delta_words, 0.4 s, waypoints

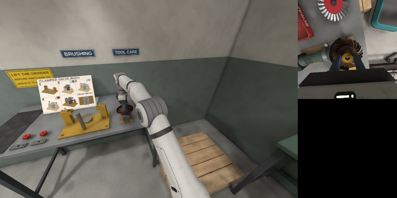R -181 442 610, 0 100 -1, 11 -1 -99, 40. Base. Camera 1367, 0 52 85, 100 0 0

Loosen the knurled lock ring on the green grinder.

R up 1 cw 34 close 40 B499500500
